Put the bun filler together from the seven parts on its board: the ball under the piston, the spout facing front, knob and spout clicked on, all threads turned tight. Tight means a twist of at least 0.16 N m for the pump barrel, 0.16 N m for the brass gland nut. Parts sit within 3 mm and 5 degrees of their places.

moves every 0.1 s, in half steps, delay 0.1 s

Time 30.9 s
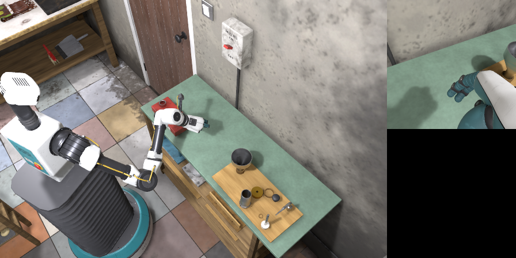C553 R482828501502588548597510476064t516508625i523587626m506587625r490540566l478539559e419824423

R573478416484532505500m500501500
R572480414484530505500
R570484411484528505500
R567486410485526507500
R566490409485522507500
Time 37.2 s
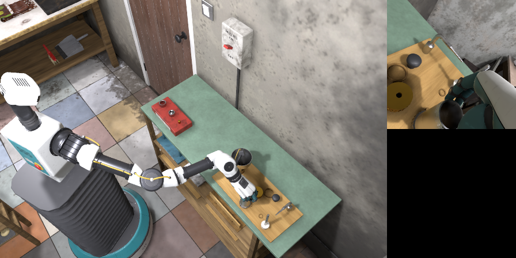C553 R534842409499600500580500440038t515521624i524574625m506574625r490540564l479539557e433797409

Rr500500497
Rm500489497r500500497l500500498
Rr500500497l500500498
R493490500
R494470501500498500500r500501497l500501498
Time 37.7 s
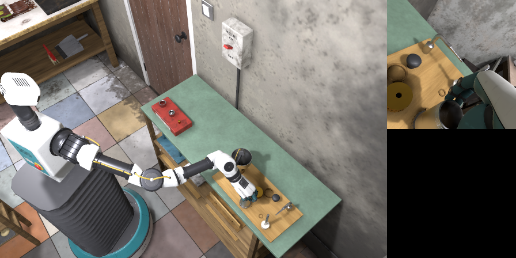C553 R534842409500600500580500440038t515520624i524574625m506573625r490540559l479540554e433797409

R494442506499496498500
R491412524499486498500
R487398541500476500500r499501499l500501499
R484388551500468500500
R484392551500466500500
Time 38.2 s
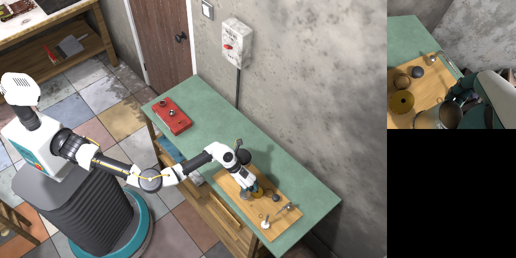C553 R534825415500600500586500449038t515520625i524574625m506573625r490541557l478541552e434789404

R485402549500468500500r500502499
R486412543503472501500
R488416542503474501500
R486416546500474500500
R483412553500470500500
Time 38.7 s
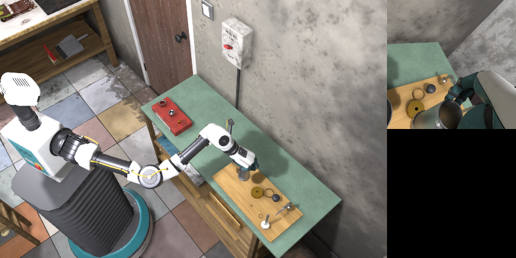C553 R532803427500600500596500473038t515520625i524574625m506573625r490543556l478541551e436783405

R474412565500466500500
R466416575500464500500
R455432583500462500500
R446448589500462500500
R438468591500462500500
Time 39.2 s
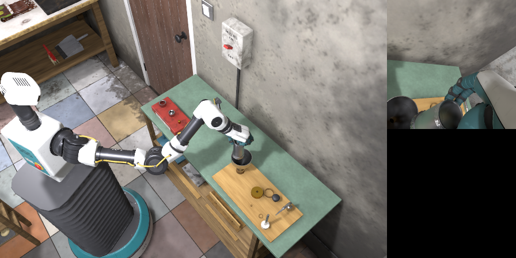C553 R525784446500600500600500504038t515520625i524574625m506573625r490543556l478541551e440784424

R435480593502464499500
R430490593503466501500
R429496595501468502500
R429498595501466502500
R429500595501466502500
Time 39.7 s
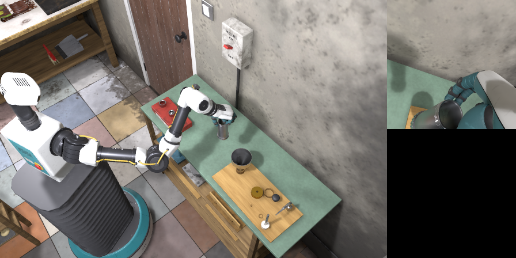C553 R509781470500600499594500534038t515520625i524574625m506573625r490543556l478541551e439789429

R428504593501466502500
R428510590501466502500
R426518587500466500500
R424526583500466500500
R424534579501466502500
